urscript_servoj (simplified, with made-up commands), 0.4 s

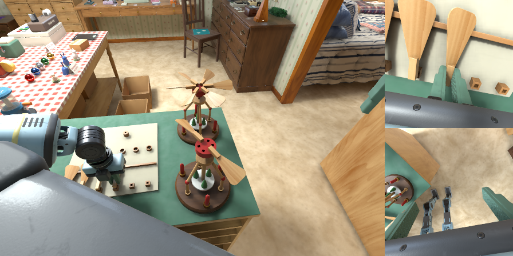R joints 126 41 -91 89 -73 104 -129, 490 -234 407, 0 0 -100, 0 -100 0, 110. L joints 86 80 -107 121 67 -63 77, 306 399 38, 0 0 -100, 50 -87 0, 11. Torso joints 490. Base. Camera 124 30 615, 65 26 -71, 38 -93 0
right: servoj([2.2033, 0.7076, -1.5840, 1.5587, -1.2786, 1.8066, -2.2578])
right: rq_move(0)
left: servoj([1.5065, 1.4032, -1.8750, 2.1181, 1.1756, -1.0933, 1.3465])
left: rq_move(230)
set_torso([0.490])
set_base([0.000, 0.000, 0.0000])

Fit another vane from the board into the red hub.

right: servoj([2.2033, 0.7083, -1.5839, 1.5597, -1.2784, 1.8066, -2.2575])
left: servoj([1.5251, 1.4249, -1.8538, 2.1448, 1.1975, -1.1280, 1.3373])
left: rq_move(255)
